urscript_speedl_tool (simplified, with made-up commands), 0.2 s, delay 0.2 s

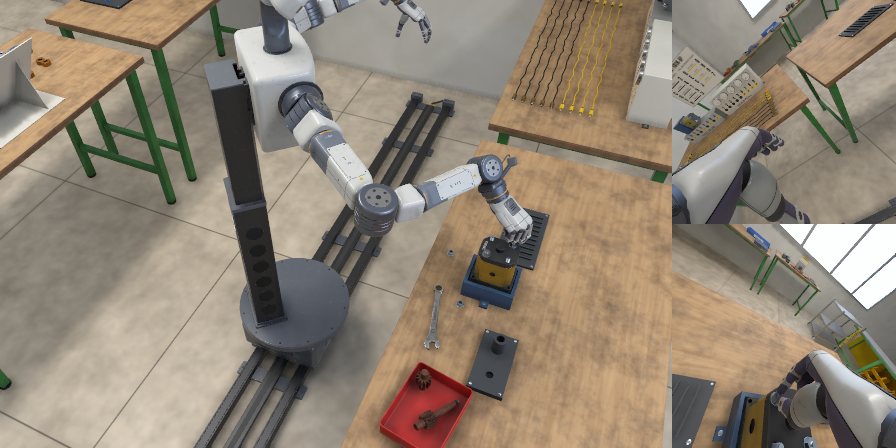R 436 1186 1048, 6 100 -5, 69 -8 -72, 0, tips 13 43 121, 18 57 124, 6 45 62, -10 42 56, -22 42 51. L 254 1155 2056, 0 100 0, -92 0 39, 96, tips 15 10 123, 21 -103 125, 4 -104 126, -13 -104 122, -29 -103 103. Base. Camera 1372, -2 73 69, 100 3 0

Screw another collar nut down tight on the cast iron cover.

right: speedl(in_tool([0.001, -0.002, 0.000, 0.02, -0.06, 0.68]), a=5)
right: rq_move(255)
right: set_thumb([0.000, 0.000, 0.000])
right: set_index([0.000, 0.000, 0.000])
right: set_middle([0.000, 0.000, 0.000])
right: set_ring([0.000, 0.000, 0.000])
right: set_little([0.000, 0.000, 0.000])
left: speedl(in_tool([0.000, 0.000, 0.000, 0.00, 0.00, 0.00]), a=5)
left: rq_move(0)
left: set_thumb([0.000, 0.000, 0.000])
left: set_index([0.000, 0.000, 0.000])
left: set_middle([0.000, 0.000, 0.000])
left: set_ring([0.000, 0.000, 0.000])
left: set_little([0.000, 0.000, 0.000])
set_base([0.000, 0.000, 0.00])
